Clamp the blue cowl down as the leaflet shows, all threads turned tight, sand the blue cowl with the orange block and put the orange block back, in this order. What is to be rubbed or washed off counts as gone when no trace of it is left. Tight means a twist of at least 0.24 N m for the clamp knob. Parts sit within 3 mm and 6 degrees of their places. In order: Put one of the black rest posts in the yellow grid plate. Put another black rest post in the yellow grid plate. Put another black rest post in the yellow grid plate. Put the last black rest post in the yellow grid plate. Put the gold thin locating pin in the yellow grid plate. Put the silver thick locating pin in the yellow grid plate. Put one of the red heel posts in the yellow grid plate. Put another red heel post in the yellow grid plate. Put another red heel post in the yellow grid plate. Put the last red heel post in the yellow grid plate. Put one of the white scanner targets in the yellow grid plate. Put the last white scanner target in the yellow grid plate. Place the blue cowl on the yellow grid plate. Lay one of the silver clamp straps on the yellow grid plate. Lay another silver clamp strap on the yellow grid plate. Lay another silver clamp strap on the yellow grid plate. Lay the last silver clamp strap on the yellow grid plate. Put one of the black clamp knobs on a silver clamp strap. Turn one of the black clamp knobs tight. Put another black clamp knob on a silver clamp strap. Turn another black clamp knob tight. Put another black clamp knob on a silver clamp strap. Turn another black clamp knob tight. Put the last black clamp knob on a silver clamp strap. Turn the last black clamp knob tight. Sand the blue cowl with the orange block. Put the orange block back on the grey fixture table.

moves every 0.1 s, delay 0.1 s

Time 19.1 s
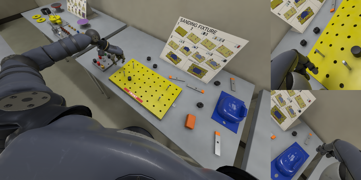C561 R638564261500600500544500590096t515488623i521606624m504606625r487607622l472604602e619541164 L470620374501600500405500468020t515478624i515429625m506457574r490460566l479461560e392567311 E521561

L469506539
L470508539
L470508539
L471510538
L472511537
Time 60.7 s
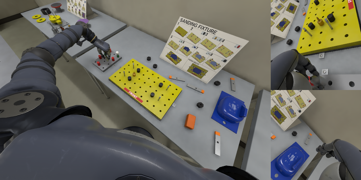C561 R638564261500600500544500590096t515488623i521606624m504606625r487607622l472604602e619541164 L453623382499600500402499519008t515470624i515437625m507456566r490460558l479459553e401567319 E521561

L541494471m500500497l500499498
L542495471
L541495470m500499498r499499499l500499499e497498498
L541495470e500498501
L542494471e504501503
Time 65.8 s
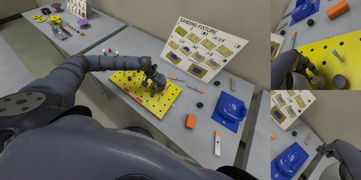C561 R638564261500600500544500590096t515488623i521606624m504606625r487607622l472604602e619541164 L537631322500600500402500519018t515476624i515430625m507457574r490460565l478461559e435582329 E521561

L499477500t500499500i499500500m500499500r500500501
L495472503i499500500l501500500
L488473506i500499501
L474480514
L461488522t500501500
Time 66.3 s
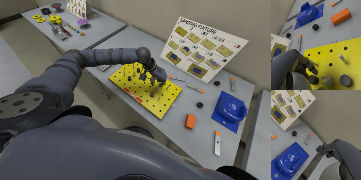C561 R638565261500600500544500590096t515488623i521606624m504606625r487607622l472604602e619541164 L528618327500600500402500519017t515475624i515430626m507456574r490460566l479461559e428576331 E521561

L454494526
L453498526e460487487
L453500526
L454500526
L454501526
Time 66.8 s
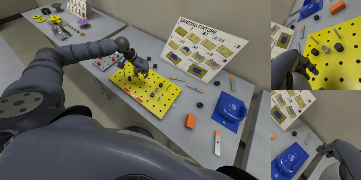C561 R638564261500600500544500590096t515488623i521606624m504606625r487607622l472604602e619541164 L505617340500600500402500519017t515476624i515431626m507456574r490460566l479461559e407570323 E521561

L453502527
L453502527
L453502526
L454503526
L454503526e486491489
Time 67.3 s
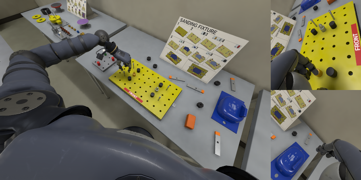C561 R638564261500600500544500590096t515488623i521606624m504606625r487607622l472604602e619541164 L477618356500600500402500519017t515476624i515431626m507456574r490460566l479461559e394566314 E521561

L453503526e489490492
L453504526
L453504526
L454504526
L454505526
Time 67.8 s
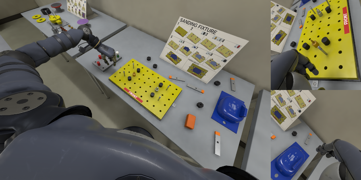C561 R638564261500600500544500590096t515488623i521606624m504606625r487607622l472604602e619541164 L451620371501600500402501519017t515476624i515431626m507456574r490460566l479461559e390563311 E521561

L454507526
L455509525
L458511523
L468514518
L480516512
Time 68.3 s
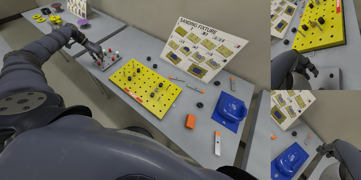C561 R638564261500600500544500590096t515488623i521606624m504606625r487607622l472604602e619541164 L430626382501600500402501519017t515476624i515431626m507456574r490460566l479461559e395566315 E521561

L491511505
hold
L500500500
hold
hold
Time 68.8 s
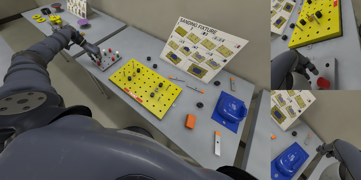C561 R638564261500600500544500590096t515488623i521606624m504606625r487607622l472604602e619541164 L428628384500600500402500519017t515476624i515431626m507456574r490460566l479461559e397567316 E521561

L500507500
L500513500i500502499
L500513500t500496499i500507498m500500499r500500499
L500509500t500498500i500502500m499500500r500501500
L500505500t500496499i500504499r500500499e501498502
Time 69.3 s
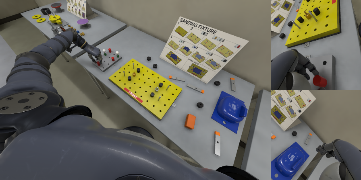C561 R638564261500600500544500590096t515488623i521606624m504606625r487607622l472604602e619541164 L428633384500600500402500519013t515474624i515435625m507456574r490460566l479461559e398569316 E521561

L500502500t501491498i501508498m500500497r500500497l500500498
Lt500500501i500498500m500500501r500500501l500500501
Lt500503501m500500501r500500501l500500501
Lt500498500i500502500m500500501r500500501l500500501
Lt501490497i501511497m500500497r500500497l500500498
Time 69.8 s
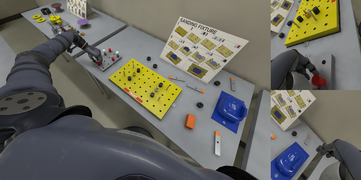C561 R638564261500600500544500590096t515488623i521606624m504606625r487607622l472604602e619541164 L428634384500600500402500519013t515473624i516434625m506456574r490460566l479461560e398568317 E521561

Lt501485496i502515496l501500497
Lt500499500i500498500m500500501r500500501l500500501
Lt500494499i500503499m500500501r500500501l500500501
Lt501489497i501509497m500500498r500499498l500499498
Lt501487496i502513496r500500497l501500497
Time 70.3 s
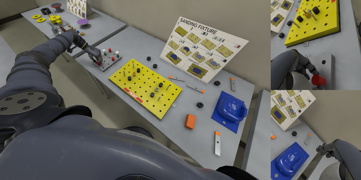C561 R638564261500600500544500590096t515488623i521606624m504606625r487607622l472604602e619541164 L428634384500600500402500519008t515469624i515436624m506456572r490460564l479461558e398568317 E521561

L500498500i502513496m500500497r500500497l501499497
L502488499m500500497r500500497l501499498
L506477497t501488497m500500497l500500498
L520476490m500500497r500500497l500500498
L535482483
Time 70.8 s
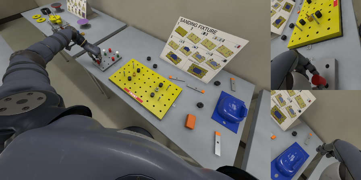C561 R638564261500600500544500590096t515488623i521606624m504606625r487607622l472604602e619541164 L432627382500600500402500519007t515469624i516437624m507456567r491460560l479460554e395566314 E521561

L544488478m500500497r500499497l500499498
L547492477
L548495477
L548496477m500499498r499499499l500499499e501500501
L547499477e504500504
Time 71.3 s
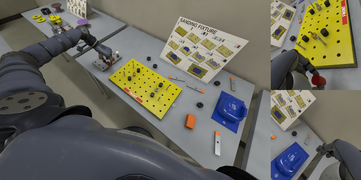C561 R638564261500600500544500590096t515488623i521606624m504606625r487607622l472604602e619541164 L460622368499600500402499519008t515469624i516437624m507455563r490458557l478459552e392565312 E521561

L544503478e506503505
L531511484r500498499
L517516492
L506511497
L501503500
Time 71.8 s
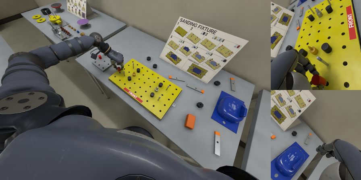C561 R638565261500600500544500590096t515488623i521606624m504606625r487607622l472604602e619541163 L472627362500600500402500519008t515469624i516437624m507455563r490457556l478458551e395568314 E521561

L499500500
hold
L500500500
L500502500
L499503500
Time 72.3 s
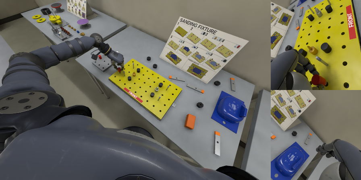C561 R638565261500600500544500590096t515488623i521606624m504606625r487607622l472604602e619541164 L472628362500600500402500519008t515469624i516437624m507455563r490457556l478458551e395568314 E521561

L499504500
L500505500
L500506500
L500505500
hold
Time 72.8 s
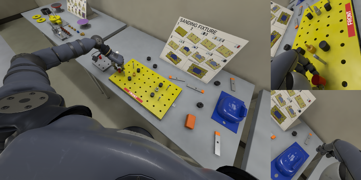C561 R638565261500600500544500590096t515488623i521606624m504606625r487607622l472604602e619541164 L472631362500600500402500519008t515469624i516437624m507455563r490457556l478458551e396569314 E521561

hold
hold
L500502500
L500505500t501490497i502509497
L500504500t500497499i500503499
Lt500501500i500499500
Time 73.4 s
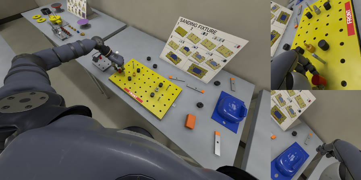C561 R638565261500600500544500590096t515488623i521606624m504606625r487607622l472604602e619541164 L472632362500600500402500519008t515469624i516437624m507455563r490457556l478458551e396570314 E521561

Lt500502500i500498500
Lt500503500i500497500
Li500498500
Li500499500
Lt500503500i500499500m500501505r500502504l500501502
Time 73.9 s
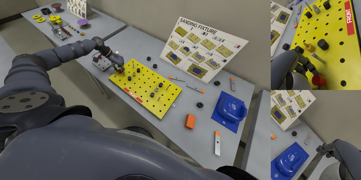C561 R638565261500600500544500590096t515488623i521606624m504606625r487607622l472604602e619541164 L472632362500600500402500519013t515472624i516434624m507455563r490457556l478458551e396570314 E521561

Li500498501m500501506r500501503l500502505
Lm500500506r500502507l500501504
Lt500502501m500500503r500501504
L500499500i499499500m500500502r500500504l501501503
L500497500m500500502r500500502
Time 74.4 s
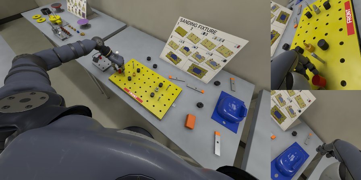C561 R638565261500600500544500590096t515488623i521606624m504606625r487607622l472604602e619541164 L472632362500600500402500519017t515476624i515431625m507456570r490459563l478460556e396569314 E521561

L500488500500499500500m500500502r500500502l501501503
L499480500500497500500m500500502r500500502
L498478503500489500500m500500502r500500502
L496482508500480500500m499500502r500501501l500500501
L493488513500476500500m499500502r500501501
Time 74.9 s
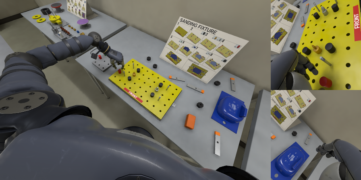C561 R638565261500600500544500590096t515488623i521606624m504606625r487607622l472604602e619541164 L471623364500600500400500502018t515476625i515430625m507456572r490459566l479461559e392566312 E521561

L491492518500474500500
L491496520500473500500
L490499521500473500500m500500501
L490500521500473500500e496494497
L490501520501473500500e497495498
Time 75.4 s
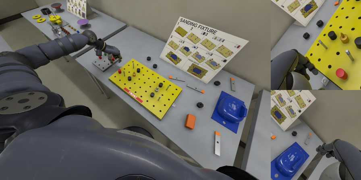C561 R638565261500600500544500590096t515488623i521606624m504606625r487607622l472604602e619541164 L466621375500600499412499453018t515476625i515430625m506457574r490460566l479461560e389562309 E521561

L490502520501473500500e499497500
L490502520500474500500
L490502521500473500500
L490504521500473500500
L490505520500473500500
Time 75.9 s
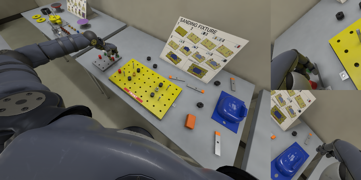C561 R638564261500600500544500590096t515488623i521606624m504606625r487607622l472604602e619541164 L460622386500600499446500416018t515476625i515430625m506457574r490460566l479461560e390562311 E521561

L491506520501473500500
L491508519501473500500
L492509517500475500500
L494510512500479501500
L497510507500484501500
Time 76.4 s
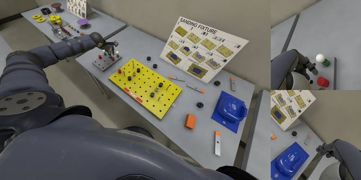C561 R638564261500600500544500590096t515488623i521606624m504606625r487607622l472604602e619541164 L456627396500600500491500400018t515476625i515430625m506457574r490460566l479461560e396567315 E521561

L499506502500492500500
hold
hold
hold
L500507500
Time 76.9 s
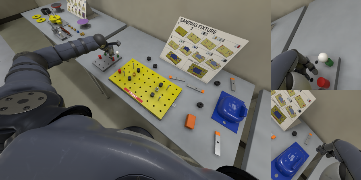C561 R638564261500600500544500590096t515488623i521606624m504606625r487607622l472604602e619541164 L455628396500600500498500400018t515476625i515430625m506457574r490460566l479461560e397568316 E521561

L499513500t500498500i500503500
L499513500t501494499i501504499r500500499
L500510500t500498500i500502500r499500500
Lt500495499i500504499r500500499
Lt500501500i500500501r500500501
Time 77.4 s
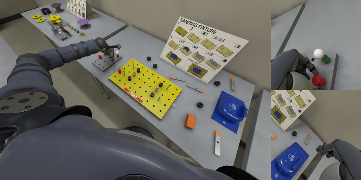C561 R638564261500600500544500590096t515488623i521606624m504606625r487607622l472604602e619541164 L455634396500600500498500400012t515472624i515433625m506457574r490460566l479461560e398570316 E521561

hold
Lt500497500i500503500
Li500506500
hold
Lt500499500i500502500r500500499
Lt500493498i501507497m500500498r500500498l500500499
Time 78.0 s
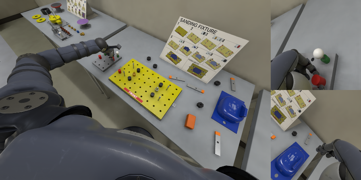C561 R638564261500600500544500590096t515488623i521606624m504606625r487607622l472604602e619541164 L455634396500600500498500400009t515470624i515436626m506457574r490460567l479461560e398570316 E521561

Lt501487496i502512495m500500497r500500497l501500497
L500494500t501485495i502514495r500500497
L502482499t502485496m500500497r500500497l501499497
L512475494m500500497r500500497l501500497e501491504
L528478487m500500497r500500497e507494508
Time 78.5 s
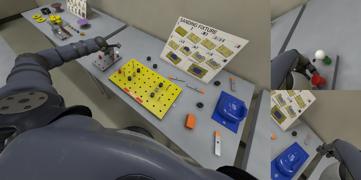C561 R638564261500600500544500590096t515488623i521606624m504606625r487607622l472604602e619541164 L458627395500600500498500400007t515469624i516437625m506456570r490460562l479461556e398568316 E521561

L541484482i502514496m500500497r500500497l500500498
L546490479
L547495479m500500497r500499497l500499498
L547499479
L539505482m500500497l500499498
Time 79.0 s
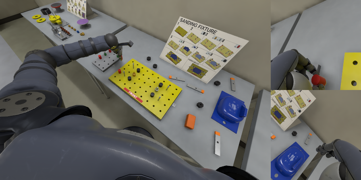C561 R638564261500600500544500590096t515488623i521606624m504606625r487607622l472604602e619541164 L482623384500600500498500400007t515469624i515437625m506456566r490459558l479460553e408572323 E521561

L524514489e517508507
L510515495m500499498r499499499l500499499
L503507498
hold
Lr500499499l500499499
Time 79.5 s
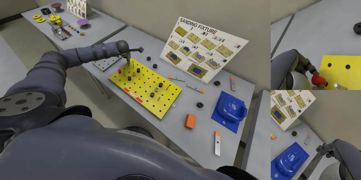C561 R638564261500600500544500590096t515488623i521606624m504606625r487607622l472604602e619541164 L489627381500600500498500400007t515469624i515437625m506455563r490459557l479459551e413575324 E521561

L500500500
L499501500
L498503500
L499504500
L499505500
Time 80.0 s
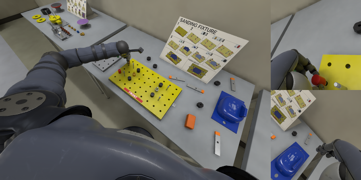C561 R638564261500600500544500590096t515488623i521606624m504606625r487607622l472604602e619541164 L488629381500600500498500400007t515469624i515437625m506455563r490458556l478458551e413575324 E521561

L500505500
L500505500
L500503500
hold
hold
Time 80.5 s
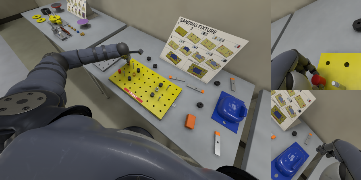C561 R638564261500600500544500590096t515488623i521606624m504606625r487607622l472604602e619541164 L488631381500600500498500400007t515469624i515437625m506455563r490458556l478458551e413576324 E521561

L500503500
L500506500t501489497i502511497r500499500
L500505500t500496499i500504499
Lt500501500i500499500r500501500
Lt500502500i500498500r500501500
